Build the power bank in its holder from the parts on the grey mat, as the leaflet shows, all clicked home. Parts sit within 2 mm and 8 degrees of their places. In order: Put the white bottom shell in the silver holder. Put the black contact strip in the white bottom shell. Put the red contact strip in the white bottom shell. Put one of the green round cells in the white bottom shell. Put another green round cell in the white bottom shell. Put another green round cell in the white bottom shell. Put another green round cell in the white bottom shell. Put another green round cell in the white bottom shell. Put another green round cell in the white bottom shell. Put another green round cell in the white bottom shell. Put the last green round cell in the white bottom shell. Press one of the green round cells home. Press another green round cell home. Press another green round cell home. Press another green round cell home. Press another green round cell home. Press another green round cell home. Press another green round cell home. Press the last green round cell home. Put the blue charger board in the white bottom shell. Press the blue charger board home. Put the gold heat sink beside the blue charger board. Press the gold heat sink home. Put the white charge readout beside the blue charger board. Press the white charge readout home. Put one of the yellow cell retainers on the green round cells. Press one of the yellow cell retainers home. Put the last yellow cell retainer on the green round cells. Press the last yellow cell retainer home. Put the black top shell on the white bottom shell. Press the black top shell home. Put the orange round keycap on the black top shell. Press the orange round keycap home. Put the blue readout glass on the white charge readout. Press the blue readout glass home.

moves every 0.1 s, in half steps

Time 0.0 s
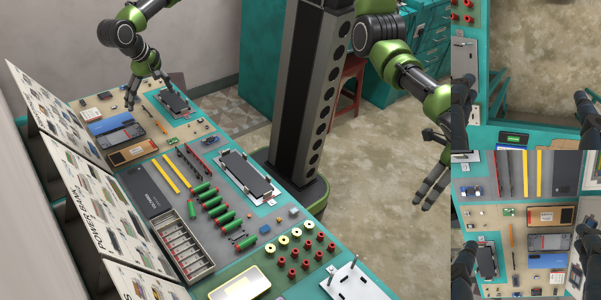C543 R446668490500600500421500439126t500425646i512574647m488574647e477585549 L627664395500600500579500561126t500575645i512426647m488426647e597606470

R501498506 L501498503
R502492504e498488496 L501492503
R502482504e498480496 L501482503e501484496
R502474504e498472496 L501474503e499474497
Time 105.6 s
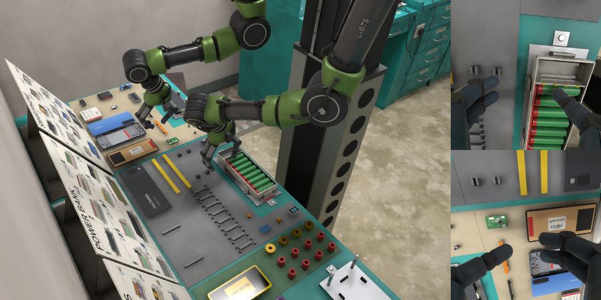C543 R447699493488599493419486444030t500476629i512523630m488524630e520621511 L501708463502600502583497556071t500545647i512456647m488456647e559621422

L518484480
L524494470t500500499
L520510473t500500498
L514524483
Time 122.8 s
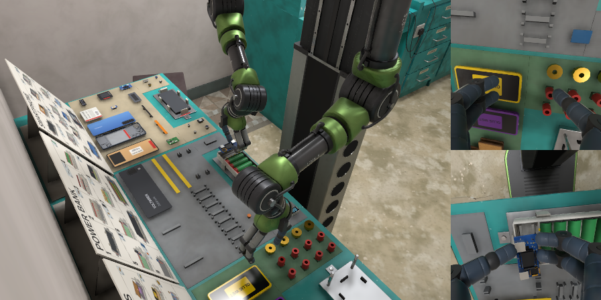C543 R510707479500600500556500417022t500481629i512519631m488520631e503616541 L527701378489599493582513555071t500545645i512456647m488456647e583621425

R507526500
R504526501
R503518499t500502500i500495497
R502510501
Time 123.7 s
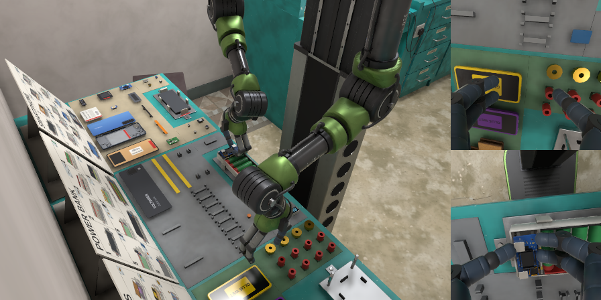C543 R511712479500600500555500417022t500480629i512519630m488519631e503616539 L527701378489599493582513555071t500545645i512456647m488456647e583621425

Rt500499500i500501500m500501500
Rt500497500i500502500m500502500
Rt500496500i500504500m500504500
Rt500494500i500506500m500506500
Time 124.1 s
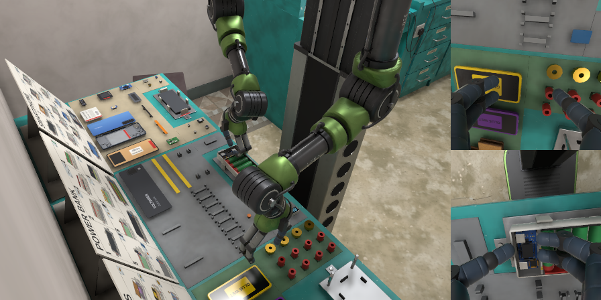C543 R511712479500600500555500417025t500478629i512521631m488521631e503616539 L527701378489599493582513555071t500545645i512456647m488456647e583621425

Rt500492500i500507500m500507500
Rt500494500i500506500
hold
Rm500502500
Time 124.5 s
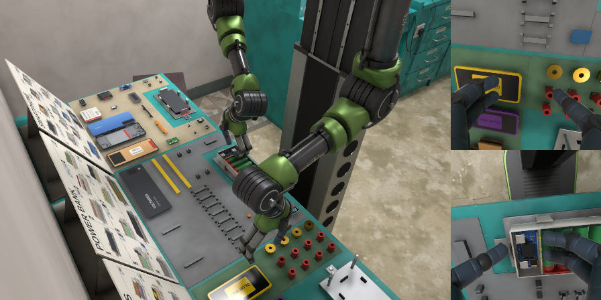C543 R511712479500600500555500417041t500470630i512529631m488528631e503616539 L527701378489599493582513555071t500545645i512456647m488456647e583621425

R500498500
R500484500500506500500
R497472498499518502500
R490474493498550503500
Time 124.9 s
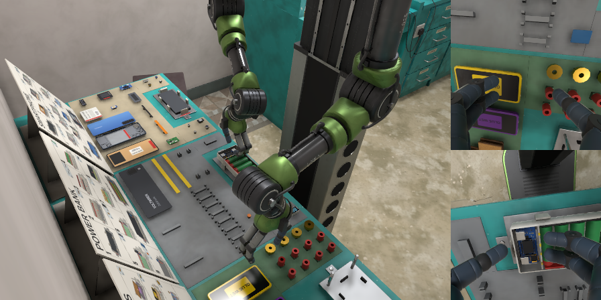C543 R511709479500600500550500414042t500470630i512529631m488529631e503616539 L527701378489599493582513555071t500545645i512456647m488456647e583621425

R484484487497584505500
R479494484495610504500
R476498482492622504500
R473498482491626503500
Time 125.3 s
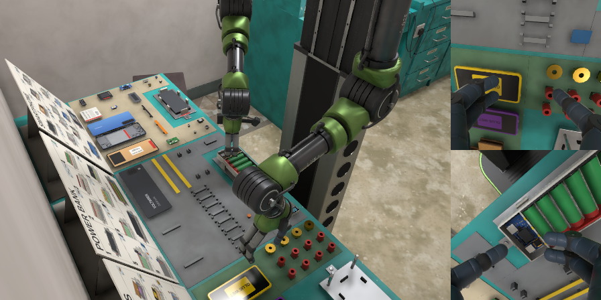C543 R507708476497600497494497400042t500470630i512529631m488529631e511617539 L527701378489599493582513555071t500545645i512456647m488456647e583621425

R473498482491628503500
R473498482489628502500
R475502484487622501500
R481514490490596501500
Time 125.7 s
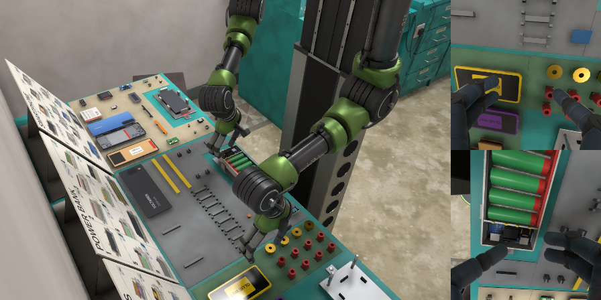C543 R503708473492600495432491428042t500470630i512529631m488529631e519616538 L527701378489599493582513555071t500545645i512456647m488456647e583621425

R487524494493564500500
R495522497496534499500
R498514499497516501500
R500506500
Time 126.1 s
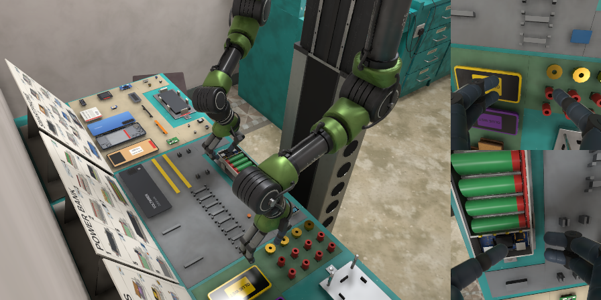C543 R502711472491599494418490444042t500470630i512529631m488529631e523616537 L527701378489599493582513555071t500545645i512456647m488456647e583621425

hold
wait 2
Lt500502500i500498500m500498500
Lt500509502i500491502m500491502
Lt500517503i500480502m500481502
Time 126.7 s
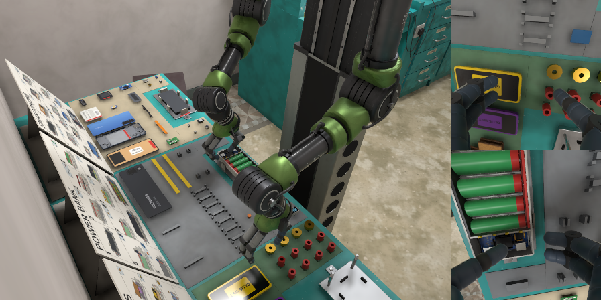C543 R502711472491599494418489444042t500470630i512529631m488529631e523616537 L527701378489599493582513555077t500548646i512453647m488453647e583621425

Lt500522501i500479501m500476500
Lt500520498i500480498m500481498
Lt500513498m500488498
Lt500507498
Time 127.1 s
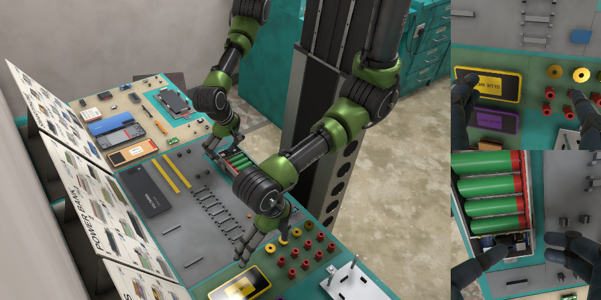C543 R502711472491599494418489444042t500470630i512529631m488529631e523616537 L527701378489599493582513555126t500573646i512428647m488428647e583621425

hold
hold
R502510501
R503520502
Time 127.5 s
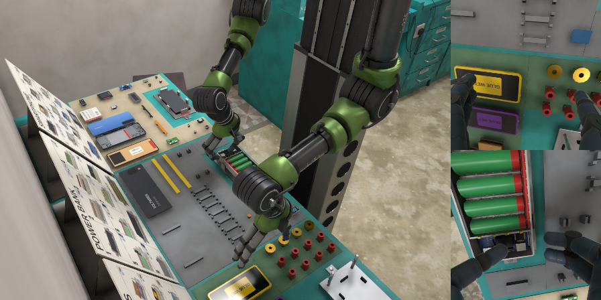C543 R502712472491599494418489444042t500470630i512529631m488529631e523616537 L527701378489599493582513555126t500575645i512427647m488425647e583621425

R503526502
R502528501
R500528500
R498530499
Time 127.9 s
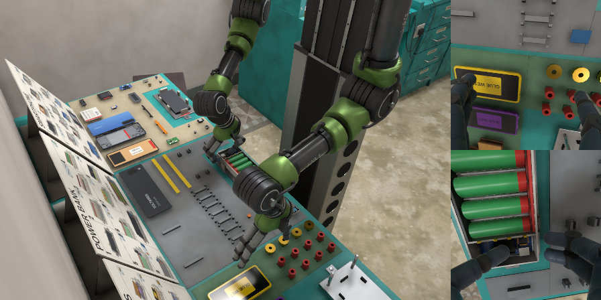C543 R502715473492600495418491444039t500473626i512529631m488529631e522617536 L527701379489599493582513555126t500575645i512427647m488425647e583621425

R497528498
Rt500496506
Rt500494507
Rt500493509
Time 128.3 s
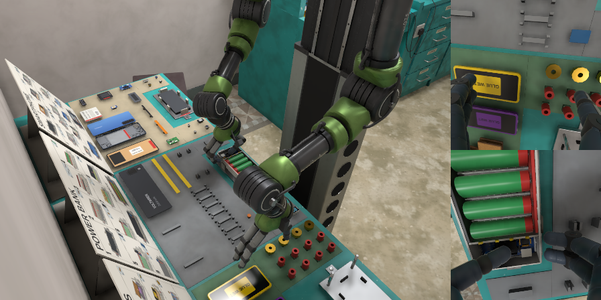C543 R503716473493600495418492444038t500474624i512529631m488529631e522617535 L527701379489599493582513555126t500575645i512427647m488425647e583621425

Rt500492509
Rt500491510
R495520497t500490510 Lt500495500i500504500m500505500
R495506497t500489510 Lt500487500i500512500m500513500
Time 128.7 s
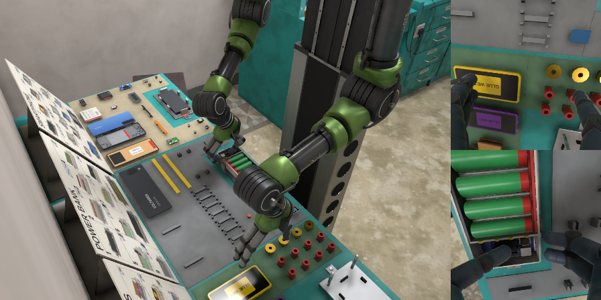C543 R503715473494600495418492444038t500474627i512529631m488529631e522617535 L527701379489599493582513555125t500572646i512430647m488429647e583621425

R493490496t500488510 Lt500488500
R491462499t500487509 Lt500489499i500511499m500510499
R484440502 Lt500488500i500511500m500510500
R450438508t500494502 Lt500488500i500511500m500511500
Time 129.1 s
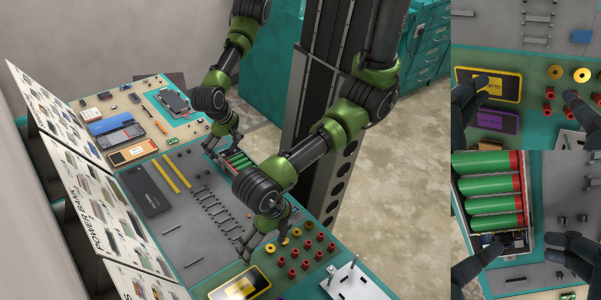C543 R500709472492600494418490444050t500462636i512529631m488529631e523617537 L527701378490599493582513555094t500556645i512445647m488444647e583621425

R409450515498500503500t500505495 L502498504t500487500i500512500m500512500
R375470519t500508494 L507500512498512499500t500488495i500511497m500511498
R360480523t500506495 L511504524498526496500t500488490i500512492m500511493
R355484524501500503500 L518508545498552492500t500487485i500513485m500513487
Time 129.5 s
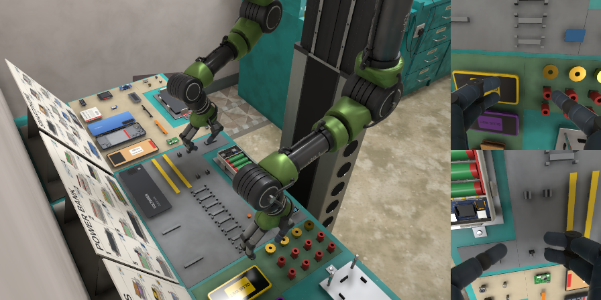C543 R482704475492599493418489444043t500469630i512529631m488529631e529618529 L528701381490599493587512548061t500539638i512461641m488460642e584621426

R352486525t500501499 L524512566498576489500t500488489i500512487m500512486
R349486525499500504500 L533514581499594487500t500489494i500510492m500511491
R351486527498500506500 L539516590499604487500t500490498i500510497m500510496
R352484525500500507500 L541514594499608487500t500488499i500512499m500510499
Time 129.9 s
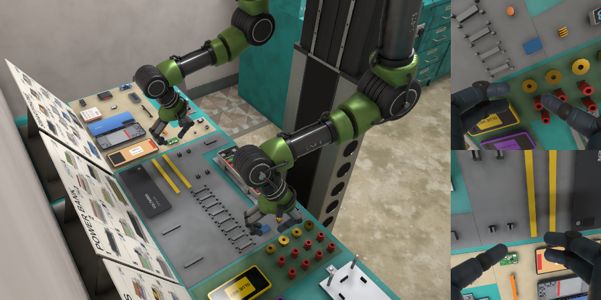C543 R458702478490599491418487444042t500470630i512529631m488529631e523621515 L533703394494600496600506499033t500525630i512475631m488474631e593619425

R352484525 L540516593500610488500t500489500i500512500m500512500
R353484523 L538518592502608489500t500495500i500505500m500505500
R359486522 L535522585504600491500t500496500i500505500m500505500
R380488519 L529530565504576493500t500498499i500501500m500501499
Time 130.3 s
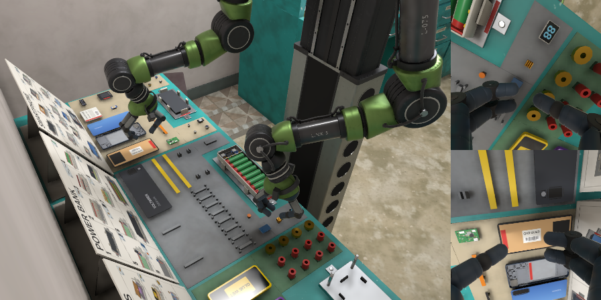C543 R435699482488599492418486444042t500470630i512529631m488529631e507622507 L538706408499600498583500444016t500517630i512484631m488482631e603617416

R409490515 L520536539503546495500t500494497i500504498m500504498
R446494510 L511528519504522498500t500498499i500501499m500501499
R475496505500500500500 Lt500496498i500503499m500503499
Lt500502501i500500501m500501501
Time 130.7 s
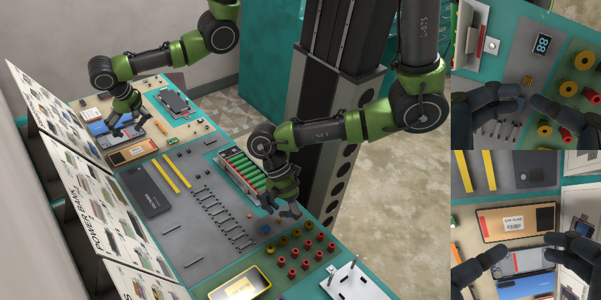C543 R425699483488599492418486444042t500470630i512529631m488529631e498621504 L540710411500600500574500433010t500513628i512486629m488485629e603616411

Lm500501501
Lt500503502
hold
L500502500
L502514501
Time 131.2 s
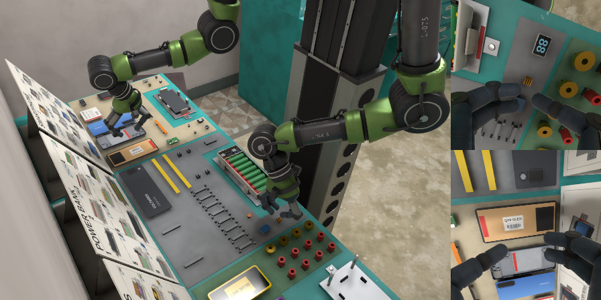C543 R425698483489599492418486444042t500470630i512529631m488529631e497621504 L540711411500600500574500433013t500515629i512486630m488485630e603616412

L504528501500498500500
L506538502
L504538501
L502528501
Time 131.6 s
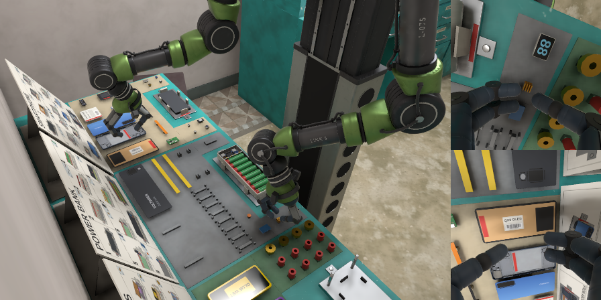C543 R425698483488599492418486444042t500470630i512529631m488529631e497621504 L541715412500600501575500433013t500516630i512486630m488485630e601617412

hold
hold
hold
hold
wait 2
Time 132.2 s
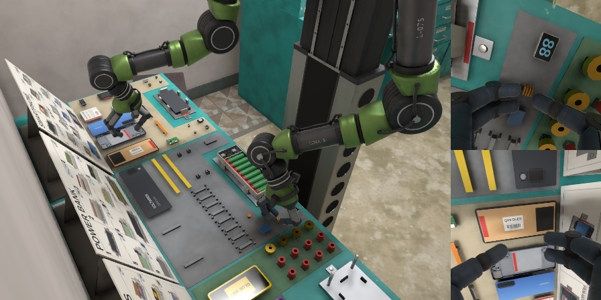C543 R425699483488599492418486444042t500470630i512529631m488529631e497621504 L540718412500600500575500434013t500516630i512486630m488485630e600617412

hold
L504498501
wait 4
L500500500
hold
hold
hold
Lt500496500i500504500m500504500
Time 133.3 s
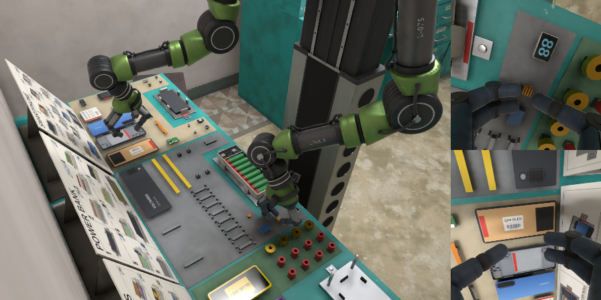C543 R425699483488599492418486444042t500470630i512529631m488529631e497621504 L541718411500600500575500433013t500516630i512486630m488485630e600617412

Lt500495500m500505500
Lt500495500i500505500m500505500
Lt500495500i500505500m500505500
Lt500495500i500505500m500505500
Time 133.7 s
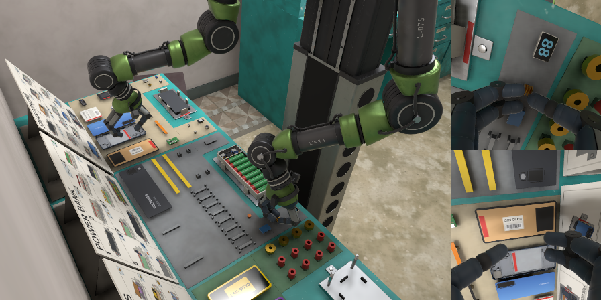C543 R425699483488599492418486444042t500470630i512529631m488529631e497621504 L541718411500600500575500433002t500510630i512490631m488491631e600617412

Lt500500499i500499500m500505500
Lt500499499i500502499m500500499
Li500502498
L502496501t500498500m500499500
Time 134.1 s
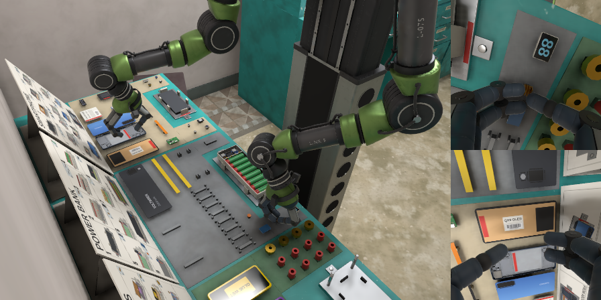C543 R425699483488599492418486444042t500470630i512529631m488529631e497621504 L541718411500600500575500434000t500509629i512490631m488494630e600617412

L502480501t500498499
L499462504
R502498501 L489442521
L474434543
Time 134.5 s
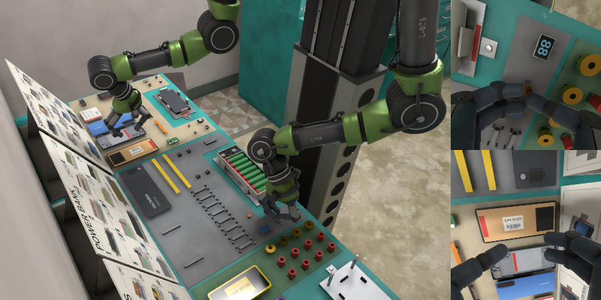C543 R425699483489599492418486444042t500470630i512529631m488529631e497621504 L540714412500600500575500433000t500509630i512490631m488493630e602617411

L456448574
L439470601
L428488618502500504500
L422496626504500505500
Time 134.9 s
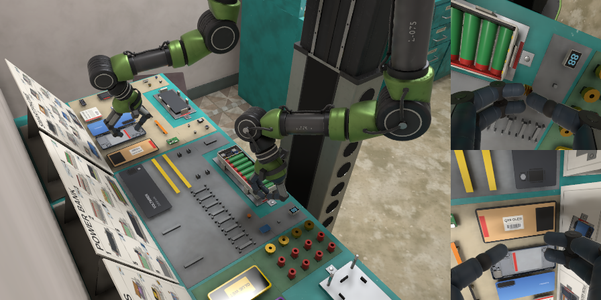C543 R425698483488599492418486444042t500470630i512529631m488529631e497621504 L531706426499600500575500433000t500509629i512490631m488493630e593619408

L423498629506500506500
L422498630507500507500
L423500631
L423500629505498503500
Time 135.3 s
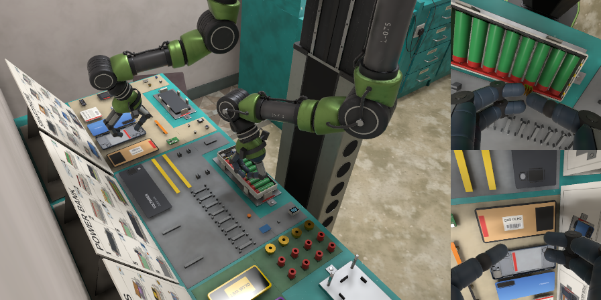C543 R425698483488599492418486444042t500470630i512529631m488529631e497621504 L518706446496600502575505433000t500509629i512490631m488493630e577622413

L423498629503498499500
L424498623499498497500
L438500603497498493500
L455504576494498491500
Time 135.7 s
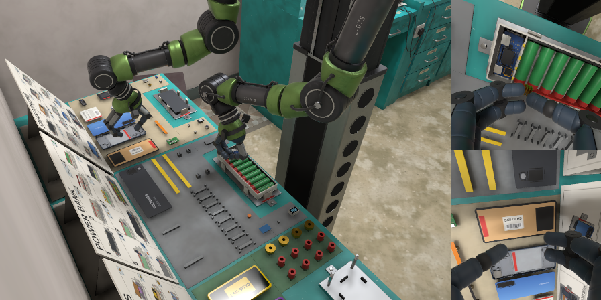C543 R425699483489599492418486444042t500470630i512529631m488529631e497621504 L506707465497600502575504434000t500509629i512490631m488493630e559620427

L476504544
L490502519
L498500506
hold
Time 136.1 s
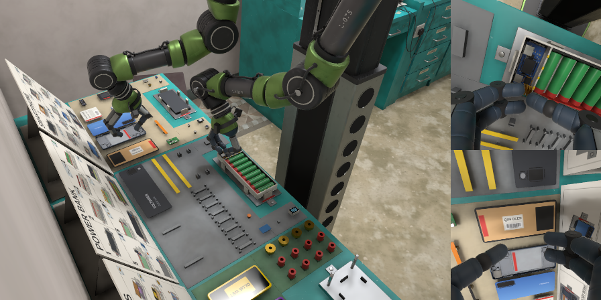C543 R425699483489599492418486444042t500470630i512529631m488529631e497621504 L503707471500600500576500435000t500509629i512490631m488493630e552618433

hold
hold
L503508499500504500500
L503516499500508500500
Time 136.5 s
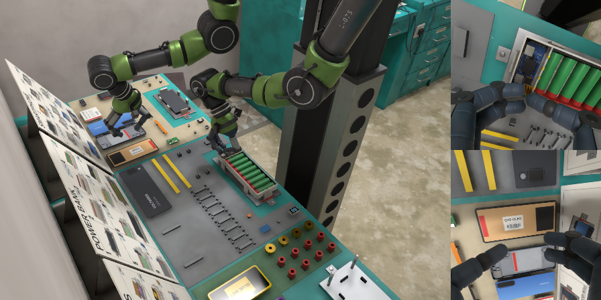C543 R425699483489599492418486444042t500470630i512529631m488529631e497621504 L502707471500600500575500434000t500509629i512490631m488493630e551618433

L506522499
L506524499
L504518498
L503510499500502500500
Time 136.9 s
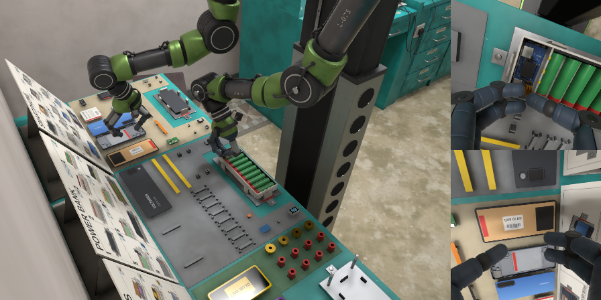C543 R425699483489599492418486444042t500470630i512529631m488529631e497621504 L503711471500600500574500432000t500509629i512490631m488493630e550617434

hold
hold
hold
Li500502500
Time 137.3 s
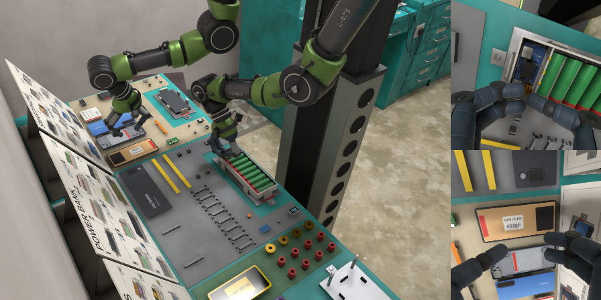C543 R425699483489599492418486444042t500470630i512529631m488529631e497621504 L503712471500600500573500432000t500509629i512490631m488493630e550617435

Lt500499500i500501500
Lt500501500i500499500m500499500
Lt500503500i500498499m500497500
Lt500504500i500496500m500496500
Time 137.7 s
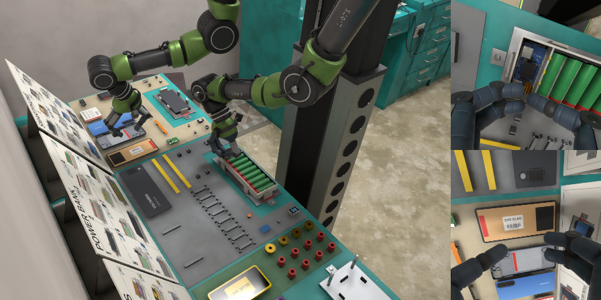C543 R425699483489599492418486444042t500470630i512529631m488529631e497621504 L503712471500600500573500432003t500511629i512489631m488492630e550617435

Lt500508500i500494500m500491500
hold
hold
hold
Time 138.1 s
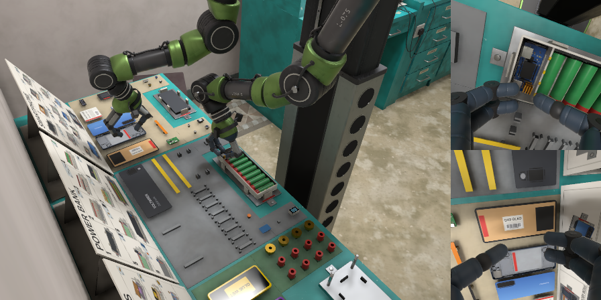C543 R425699483489599492418486444042t500470630i512529631m488529631e497621504 L503712471500600500573500432017t500518629i512483631m488484630e550617435

hold
L503498499
L503484499500498500500
L501472498500490500500
L499474497500462500500
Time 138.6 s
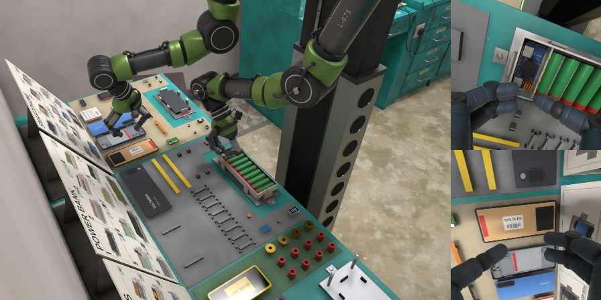C543 R425699483489599492418486444042t500470630i512529631m488529631e497621504 L503710471500600500574500433017t500518629i512483631m488483630e551618434

L499484497500432500500
L498492496500406500500
L498496496500394500500
L496498495500388500500
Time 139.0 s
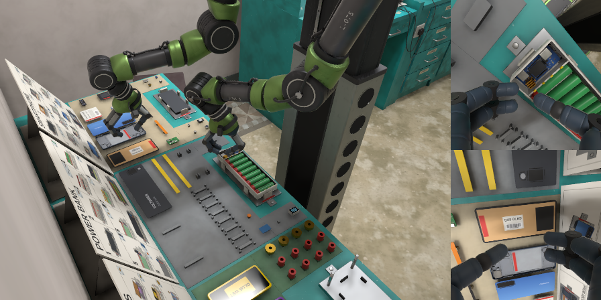C543 R425699483489599492418486444042t500470630i512529631m488529631e497621504 L502708471500600500598500478017t500518629i512483631m488483630e551618431

L496498495500386500500
L498498496502386501500
L499500497503392499500
L499508497503414499500
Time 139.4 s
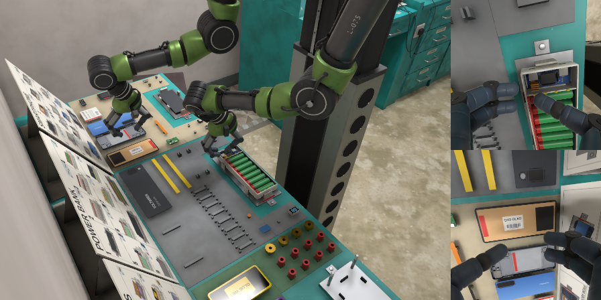C543 R425699483489599492418486444042t500470630i512529631m488529631e497621504 L501708470500600500592500538017t500518629i512483631m488483630e555620426

L499514497501440498500
L501514498500466500500
hold
hold
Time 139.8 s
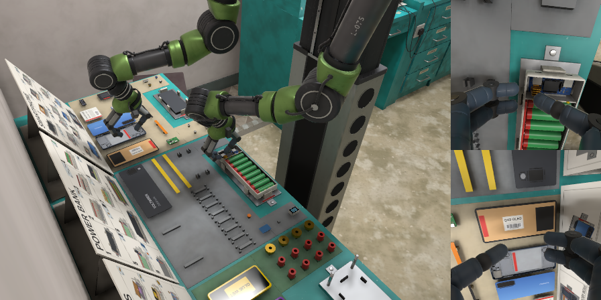C543 R425699483489599492418486444042t500470630i512529631m488529631e497621504 L501710470500600500583500556017t500518629i512483631m488483630e557620424

hold
hold
L504508498
L504516498
L502520497
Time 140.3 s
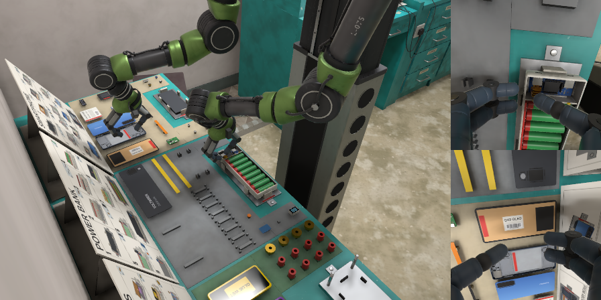C543 R425698483489599492418486444042t500470630i512529631m488529631e497621504 L501711470500600500583500556017t500518629i512483631m488483630e557620424

L501516498
L503514499
L503512499
L503516499
